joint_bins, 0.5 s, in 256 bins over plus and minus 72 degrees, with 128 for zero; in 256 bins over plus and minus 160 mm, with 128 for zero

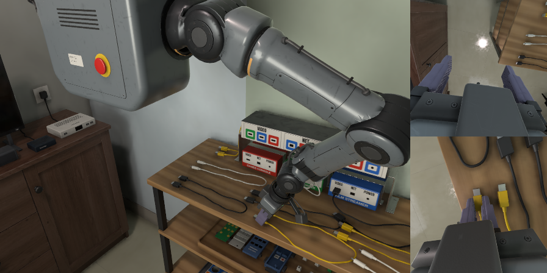R joints 6 69 -63 111 -31 -15 19, 223 -266 17, 4 40 -91, 99 -11 0, 15. L joints 130 72 -128 128 -84 9 142, 360 370 359, 0 0 -100, 0 -100 0, 94. Torso joints 560. Base. Camera -471 -613 704, 69 55 -46, 60 -80 -5

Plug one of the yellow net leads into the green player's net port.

129 132 130 135 126 127 132 1 128 128 128 128 128 128 128 255 128 128 128 128
